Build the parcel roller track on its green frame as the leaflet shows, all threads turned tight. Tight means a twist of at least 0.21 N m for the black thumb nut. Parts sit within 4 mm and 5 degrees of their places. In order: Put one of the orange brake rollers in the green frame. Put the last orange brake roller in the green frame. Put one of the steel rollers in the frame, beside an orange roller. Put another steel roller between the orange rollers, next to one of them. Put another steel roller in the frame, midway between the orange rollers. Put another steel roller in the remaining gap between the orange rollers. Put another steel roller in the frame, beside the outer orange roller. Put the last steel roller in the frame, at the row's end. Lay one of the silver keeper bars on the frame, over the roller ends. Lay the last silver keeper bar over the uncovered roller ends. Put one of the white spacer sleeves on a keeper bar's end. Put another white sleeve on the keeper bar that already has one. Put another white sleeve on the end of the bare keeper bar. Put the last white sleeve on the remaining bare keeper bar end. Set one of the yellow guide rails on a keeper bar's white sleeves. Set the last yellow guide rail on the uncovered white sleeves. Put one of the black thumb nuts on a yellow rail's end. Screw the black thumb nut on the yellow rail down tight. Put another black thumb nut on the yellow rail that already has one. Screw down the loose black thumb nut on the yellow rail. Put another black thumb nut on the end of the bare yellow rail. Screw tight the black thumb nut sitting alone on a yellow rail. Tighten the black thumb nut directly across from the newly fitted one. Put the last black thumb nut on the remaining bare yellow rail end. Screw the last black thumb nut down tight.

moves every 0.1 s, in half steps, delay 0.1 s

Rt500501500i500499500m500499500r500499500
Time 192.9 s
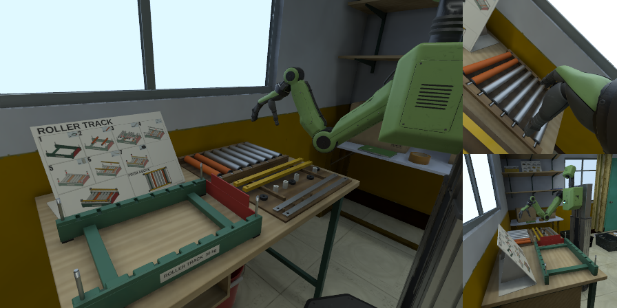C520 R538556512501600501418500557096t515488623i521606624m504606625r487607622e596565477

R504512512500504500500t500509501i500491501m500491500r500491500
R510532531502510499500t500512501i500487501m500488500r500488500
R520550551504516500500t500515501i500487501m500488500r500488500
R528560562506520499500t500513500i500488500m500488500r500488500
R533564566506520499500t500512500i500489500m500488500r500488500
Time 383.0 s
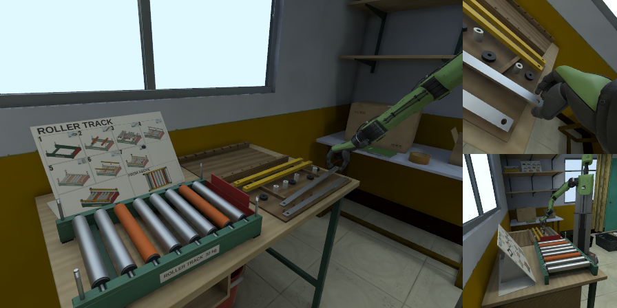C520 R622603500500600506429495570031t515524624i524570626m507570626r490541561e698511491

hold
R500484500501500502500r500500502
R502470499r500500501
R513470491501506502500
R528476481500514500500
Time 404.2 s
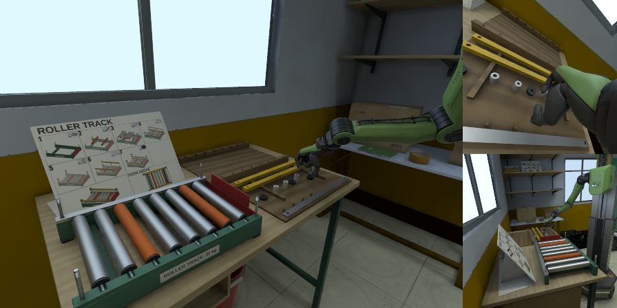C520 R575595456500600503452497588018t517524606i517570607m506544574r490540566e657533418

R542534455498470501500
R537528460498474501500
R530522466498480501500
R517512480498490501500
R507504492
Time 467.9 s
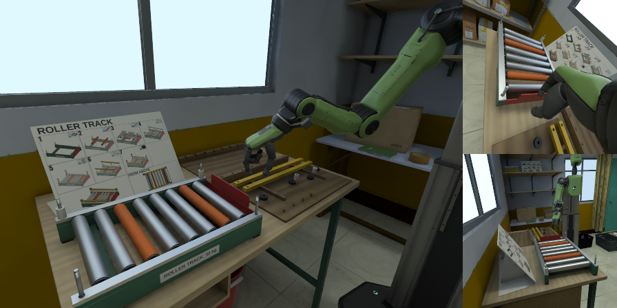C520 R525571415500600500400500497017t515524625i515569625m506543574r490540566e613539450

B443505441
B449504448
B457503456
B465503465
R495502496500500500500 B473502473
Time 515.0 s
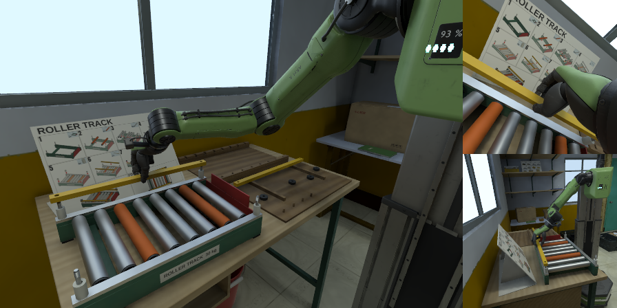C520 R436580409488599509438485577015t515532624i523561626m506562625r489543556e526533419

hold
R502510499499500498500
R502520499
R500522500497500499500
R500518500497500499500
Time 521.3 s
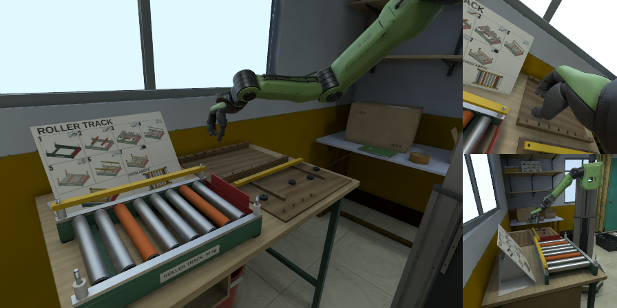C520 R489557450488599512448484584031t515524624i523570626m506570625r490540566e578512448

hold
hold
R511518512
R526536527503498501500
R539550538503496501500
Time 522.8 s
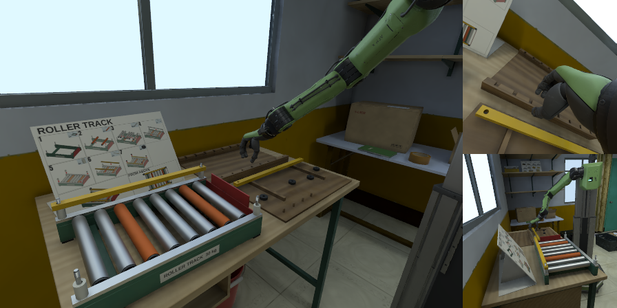C520 R522587476491599509438487578031t515524624i523570626m506570625r490540566e601501464

R577530538494494492500
R579526537492494493500
R577520534492494493500
R567514528494496492500
R551508520494498494500
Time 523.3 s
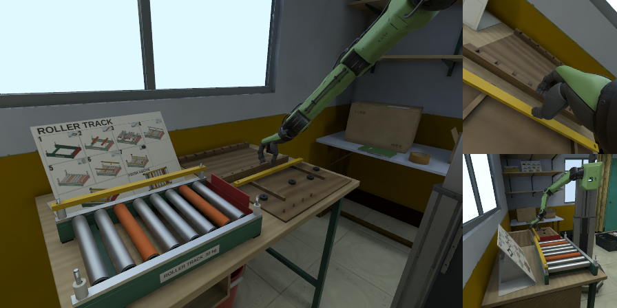C520 R543594486497600502433497575031t515524624i523570626m506570625r490540566e608491470

R531504511
R513502502499500498500
hold
R502500499
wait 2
R499510503
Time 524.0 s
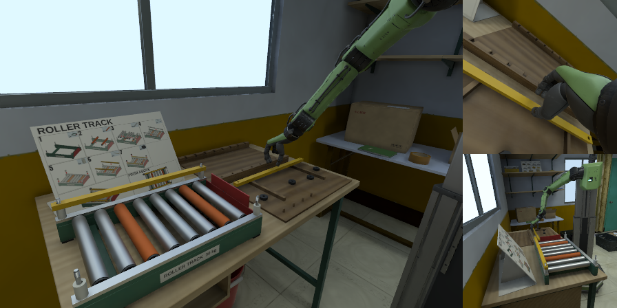C520 R548595488500600500433500574031t515524624i523570626m506570625r490540566e610488472

R499520503
R500528500
R500532500
R498528501
R498520501
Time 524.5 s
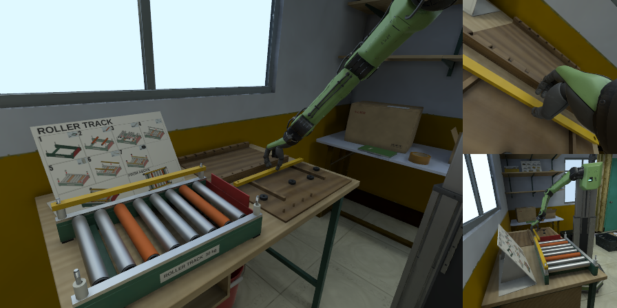C520 R549601488500600500433500574031t515524624i523570626m506570625r490540566e612495468

R499512498
hold
hold
hold
Rt500505500i500494500m500496500
hold
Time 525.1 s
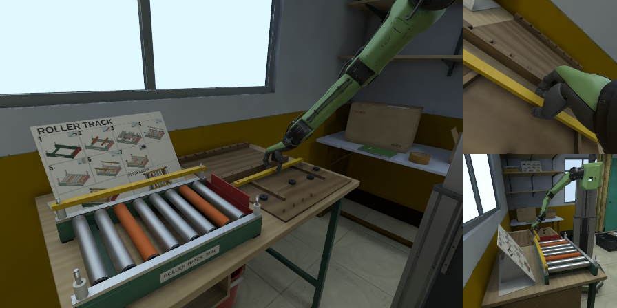C520 R548604488500600500433500574031t515524624i523570626m506570625r490540566e612499466

Rt500505500i500494499m500496500
Rt500504500i500493499m500496500
Rt500504500i500495500m500496500
Rt500499500i500501500m500495500
R500500500m500495500
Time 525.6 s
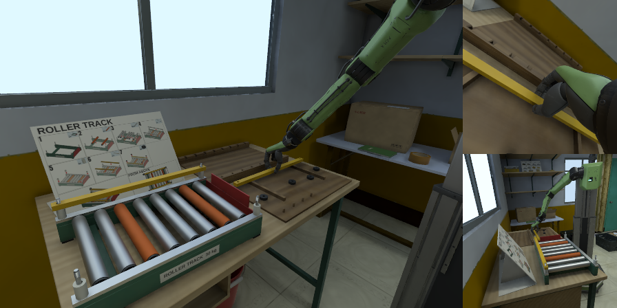C520 R548604488500600500433500574018t515529625i524562626m506563625r490540566e612499466

Rt500502499i500498499m501500500
Rt501512497i500493499m500498498r500500499
Rt502520495i499490498m500495497r500500497
Rt502523492i498489496m499491496
Rt502522493i498488496r500500497
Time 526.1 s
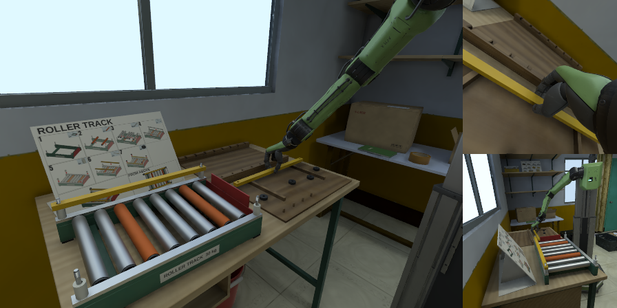C520 R548604488500600500433500574015t515531624i524561626m507561625r490540564e612499466

Rr500500497
hold
Rr500500497
hold
Rr500501497
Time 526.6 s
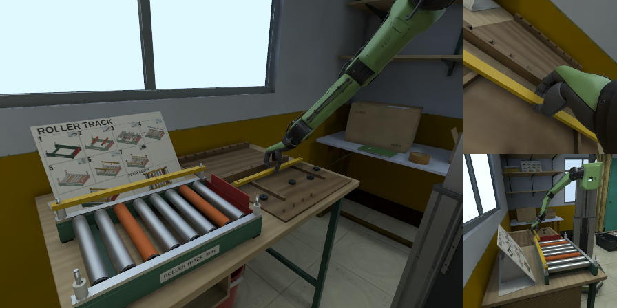C520 R548604488500600500433500574015t515531624i524561626m506561625r490540559e612499466

R500490500
R500470500
R483460498504506503500r500501499
R456462489508516507500
R434470483512524510500
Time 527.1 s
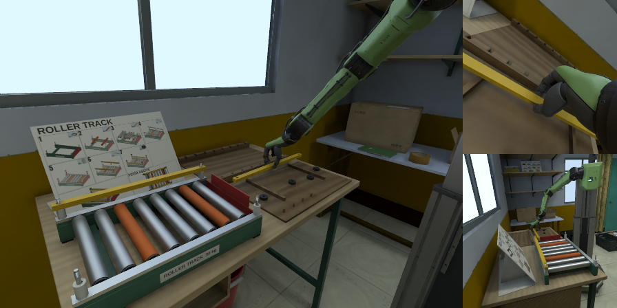C520 R545598488498600502436497577015t514531624i524561626m506561625r490542557e611494469

R424478477512528510500r500501499
R421480470509532509500
R422476464506532508500
R425472456503534505500
R428468445501534502500
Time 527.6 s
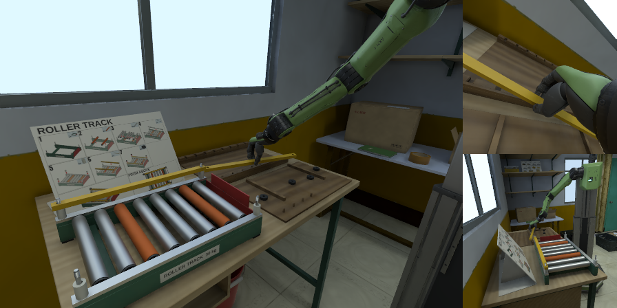C520 R525591481492599512460486591015t514531624i524560626m506561625r490543556e602505461

R431462439497532499500t504521492i497487495
R435458433495530498500
R443456431492526498500
R449454430491524496500
R457456437491520496500
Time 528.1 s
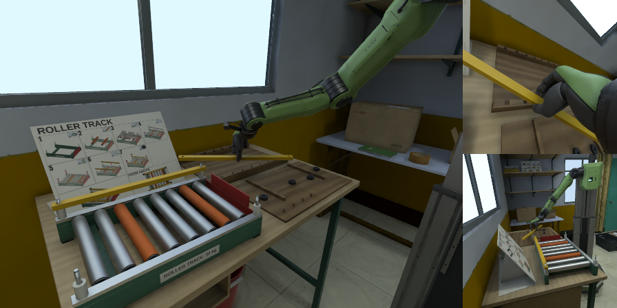C520 R507581463497600509487490599015t515531624i523561625m506561625r490543556e585516447

R466462445491516496500
R479474464494510497500
R491490482
R498498496
hold
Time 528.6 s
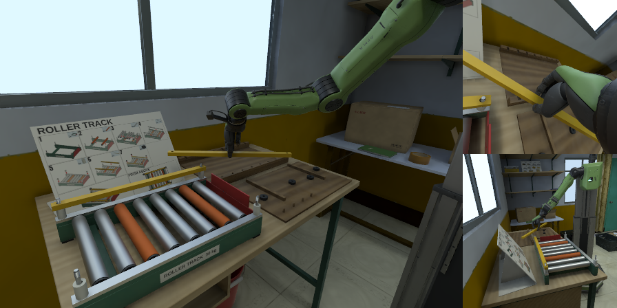C520 R501574453500600504498496600015t515531624i523561625m506561625r490543556e575518438

hold
hold
hold
B499500507
B498500518
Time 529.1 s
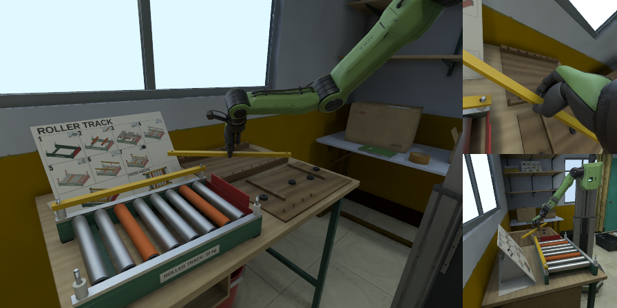C520 R501574453500600504497496600015t515531624i523561625m506561625r490543556e575518438

B497500531
Rt503521493 B496500543
R500498496 B495500554
B494500562
R499498498 B493500569
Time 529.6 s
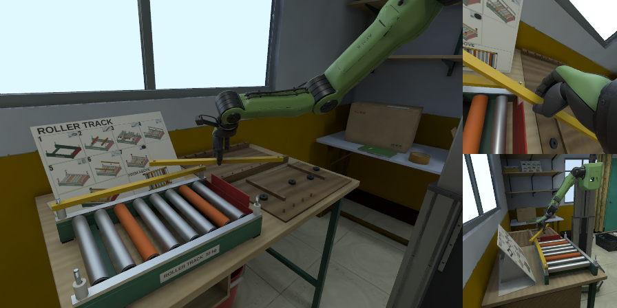C520 R491574431500600503482497598015t515531624i523561625m506561625r490543556e567518430

B493499574
R501498497 B493499576
B492499576
B493499572
B493500568
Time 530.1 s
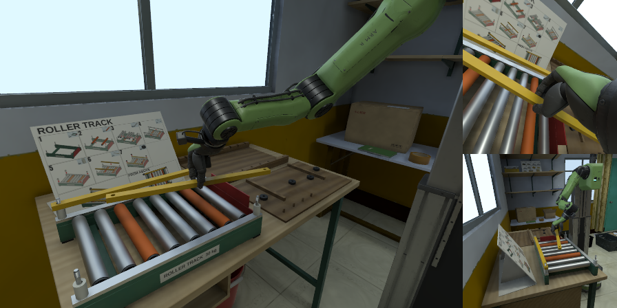C520 R480574389499600503455497589015t515531624i523560625m506561625r490543556e555518409

B494500562
R500500500 B495500554
B496500543
R500500500 B497500531
B498500519
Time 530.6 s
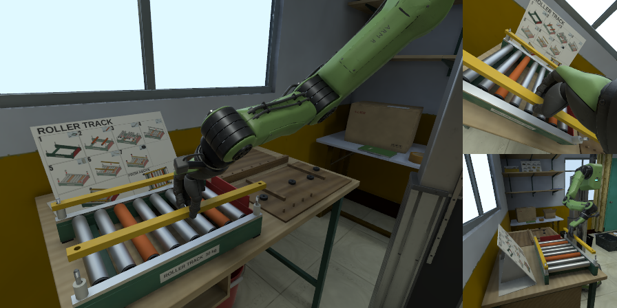C520 R481574357498600503438496579015t515531624i523560625m506561625r490543556e549518391

R499500503
hold
hold
hold
Rt502521493m500492497
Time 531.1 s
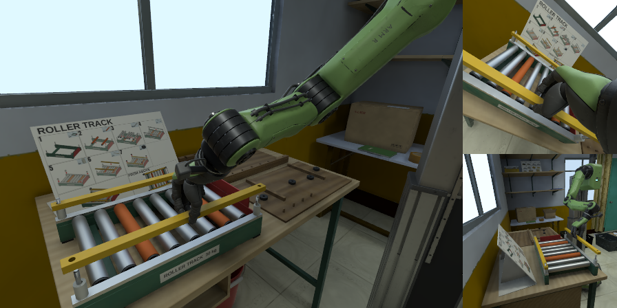C520 R481574355498600503437496577015t515531624i523560625m506561625r490543556e548518388

R502498499
hold
hold
hold
R497508504
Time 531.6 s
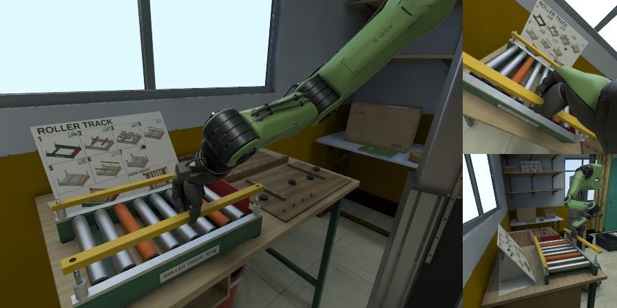C520 R481574355498600503437496577015t514531624i523560625m507561625r490543556e548518388

R498516508501502497500
R498512505
R498504501500500500500
hold
hold
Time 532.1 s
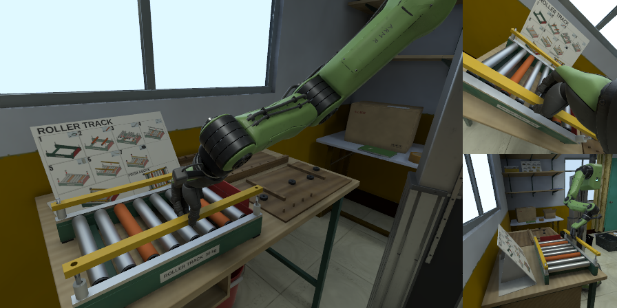C520 R480577356499600503437497578015t514531624i523560625m507561625r490543556e548518388

hold
R502498499500502500500
R503496501499504503500
R502496499499504503500
hold
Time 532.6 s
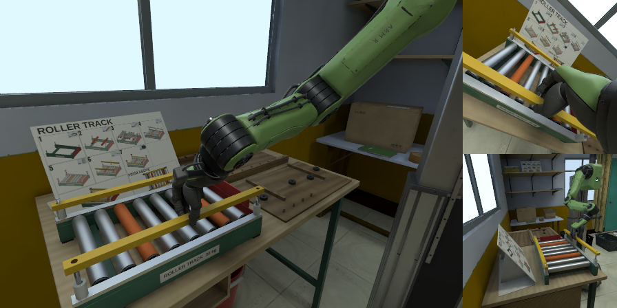C520 R481576356498600503439496579015t514531624i523560625m507561625r490543556e549518388

R500498500500502500500
Rt504520494i498486495
hold
hold
R502506499
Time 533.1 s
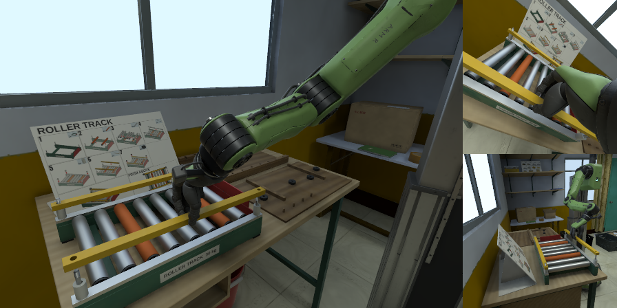C520 R481576356498600503440496580015t515530625i523560625m507561625r490543556e548518388

R501514497497498499500
R501516497
R502514499499500498500
R500508500
R500502500
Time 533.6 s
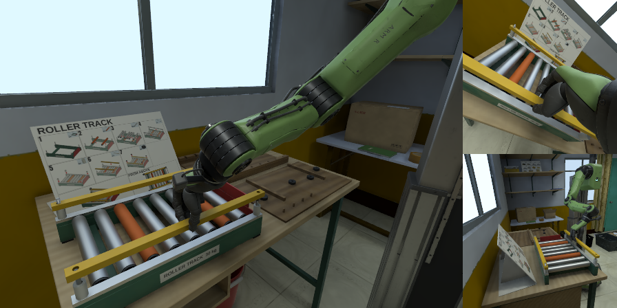C520 R481580356499600502439498579015t515530625i523560625m507561625r490543556e549519387

hold
hold
R502492499
R502484499501500502500
R500480500
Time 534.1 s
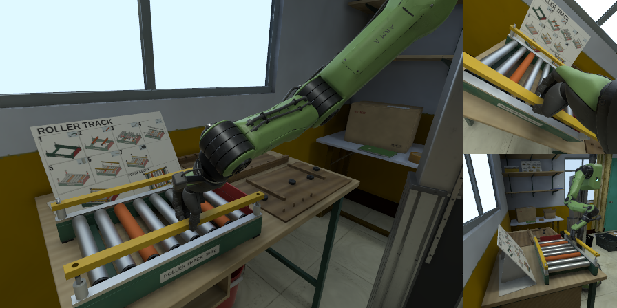C520 R481579356499600502439498579015t515530625i523560625m507561625r490543556e549519387

R500480500501500502500
hold
hold
hold
R502500499498500501500
R502502499497500504500
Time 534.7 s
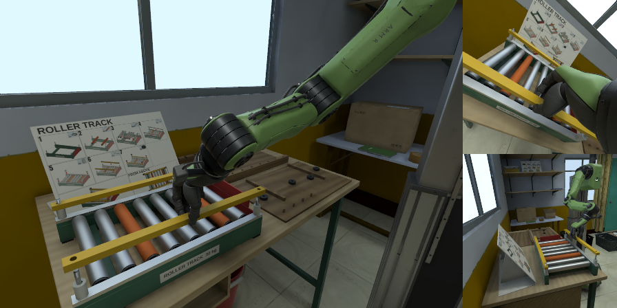C520 R481576356498600503439496579015t515530625i523560625m507561625r490543556e548518388

R500502500
hold
hold
hold
R500504500501498497500
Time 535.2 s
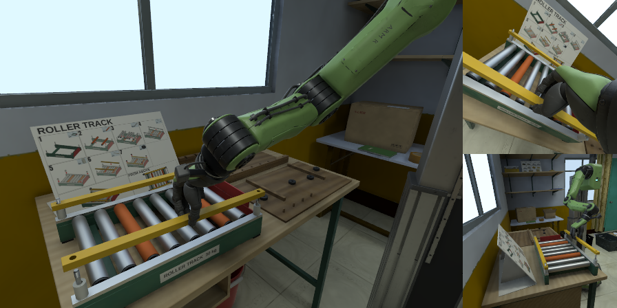C520 R481576356496600501439496579015t515530625i523560625m507561625r490543556e549518389

R500508500502498495500
R502512499
R502516499499500498500
R500512500
hold
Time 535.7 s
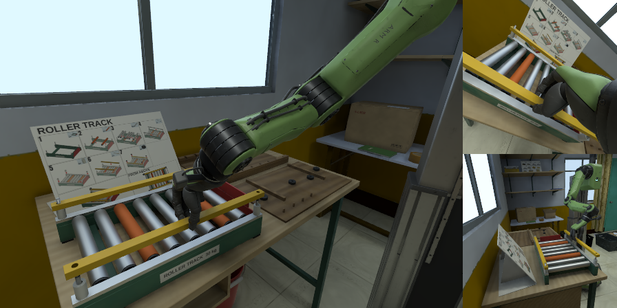C520 R481579356499600502438498579015t515530625i523560625m507561625r490543556e549518387

hold
hold
R502510499499500498500
R500520500
R500522500497500499500
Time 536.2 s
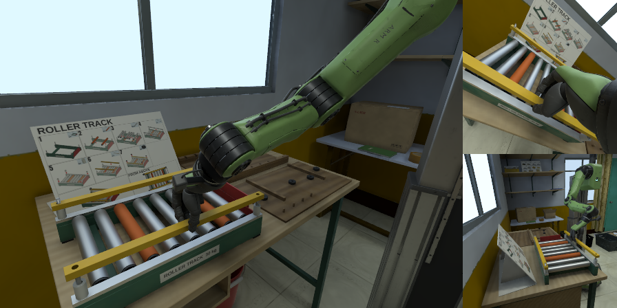C520 R481580356499600501438498579015t515530625i523560625m507561625r490543556e549519387

R500516500497500499500
R500510500
Rt504521493m499493497
hold
hold
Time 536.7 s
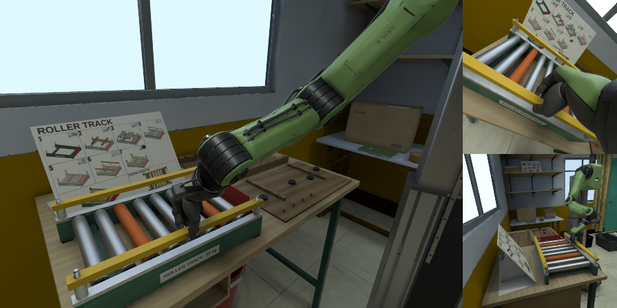C520 R480585356500600500438500579015t515530625i523560625m506561625r490543556e550519385

Rt502511497i499493497m500496498
Rt499500500i500499500m501500500
Rt500499500i500501500m500502500
Rt500498500i500503500m500503500
Rt500497500i500504500m500504500
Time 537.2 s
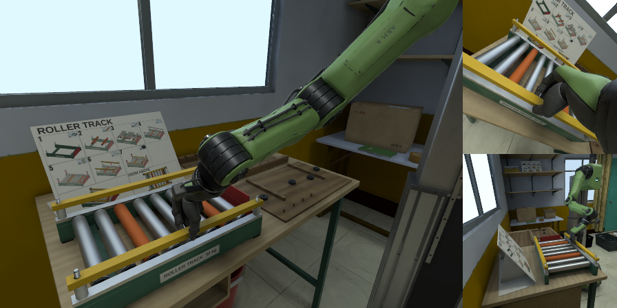C520 R480584356500600500438500579019t514528625i524561626m506562625r490543556e550519385

Rt500495500i500507500m500506500r500499502
Rt501497500r500498506
Rr500497507
Rr500498506
Rr500500504
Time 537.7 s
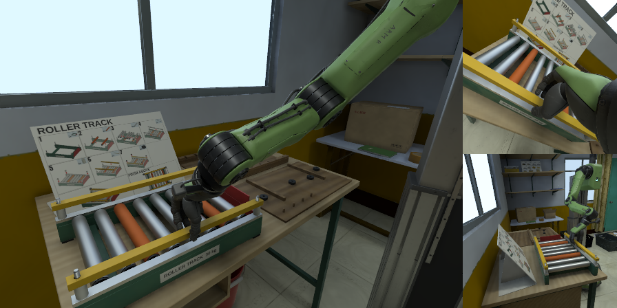C520 R480584356500600500438500579029t515524625i524569626m506569625r490540562e550519385

Rt500501500r500500503
hold
Rr500500501
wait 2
R502486499503500501500
R502472499
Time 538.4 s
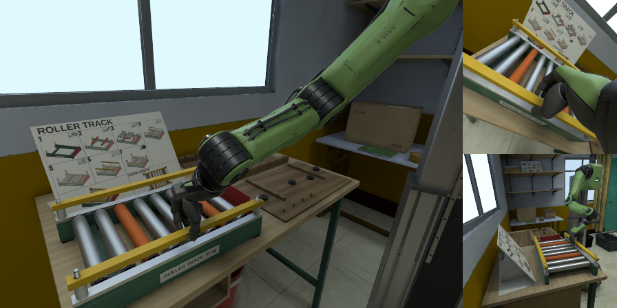C520 R481584356500600500438500579029t515525625i524569626m506569625r490540566e550519385

R500466500504500503500
R500468500504500503500
R500478500
hold
hold
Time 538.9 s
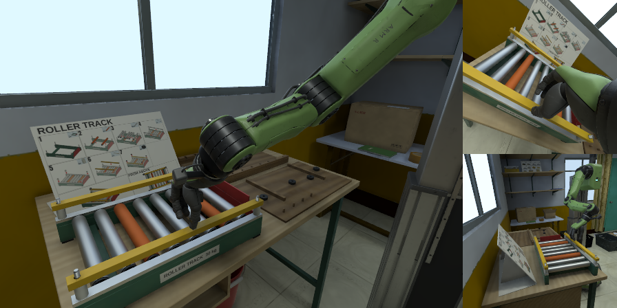C520 R480577356498600503438497579029t515525625i524569626m506569625r490540566e549518388

hold
R502500499t500499500i500502501
Rt500491501i499511502m499493496
Rt499478501i496524501m499479478
Rt500469499i496529498m499477462
Rt500473497i495523496m498486463
Ri495514497m500495477
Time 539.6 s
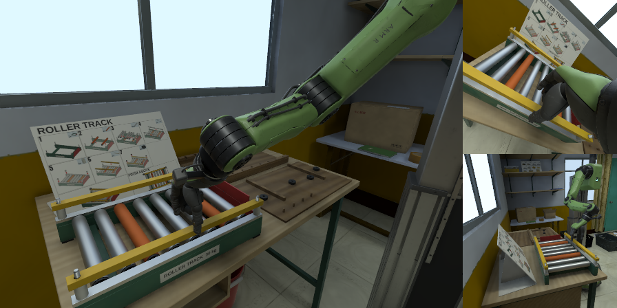C520 R481577356499600503438497579051t515504626i522592627m505548601r490540566e549518388

Rt500493498i495506498m501499489
Rm501500493
hold
hold
hold
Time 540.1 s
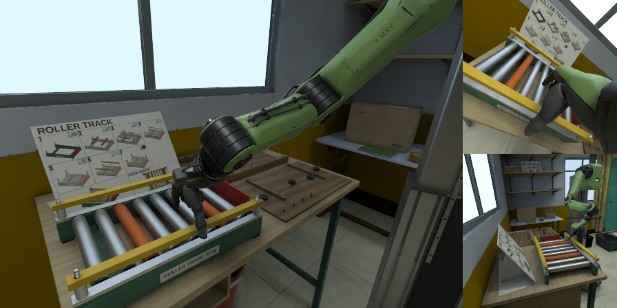C520 R481577356499600503438497579072t515488623i515606623m506544574r490540566e549518388

hold
R500496500
R500484500e501484502
R500470500e501470502
R500466500e501466502
R501476502e501476502
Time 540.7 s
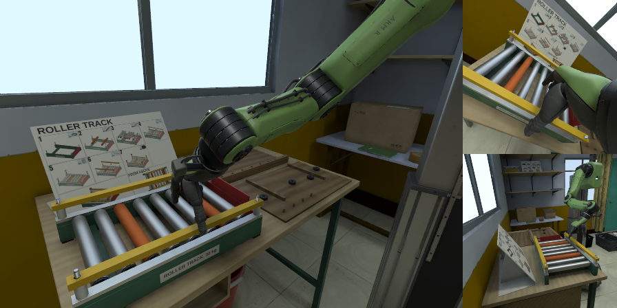C520 R480572356498600503438497579072t515488623i515606623m506544574r490540566e548515388

hold
hold
hold
hold
hold
R502498499
